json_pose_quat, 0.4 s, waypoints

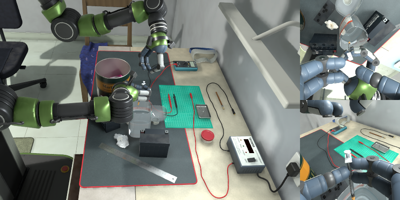R 575 58 220, 56 73 -41, 79 -61 0, 0, tips 0 -9 128, 12 8 130, -12 8 130. L 587 74 288, -22 -30 -93, 53 -84 14, 14, tips 0 16 129, 12 -15 130, -12 -15 130. Base. Camera 555 -709 862, 5 74 -67, 100 0 7
{"right": {"position": [0.575, 0.058, 0.220], "rotation": [0.241, -0.752, -0.371, -0.489], "gripper": 0.000, "thumb": [0.000, -0.009, 0.128], "index": [0.012, 0.008, 0.130], "middle": [-0.012, 0.008, 0.130]}, "left": {"position": [0.587, 0.074, 0.288], "rotation": [0.114, 0.946, 0.263, -0.151], "gripper": 0.014, "thumb": [0.000, 0.016, 0.129], "index": [0.012, -0.015, 0.130], "middle": [-0.012, -0.015, 0.130]}, "base": [0.000, 0.000, 0.000]}

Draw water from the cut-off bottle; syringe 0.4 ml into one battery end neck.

{"right": {"position": [0.574, 0.058, 0.181], "rotation": [0.240, -0.752, -0.371, -0.488], "thumb": [0.000, 0.001, 0.122], "index": [0.012, -0.001, 0.123], "middle": [-0.012, -0.002, 0.124]}, "left": {"position": [0.587, 0.072, 0.237], "thumb": [0.000, 0.017, 0.129]}}
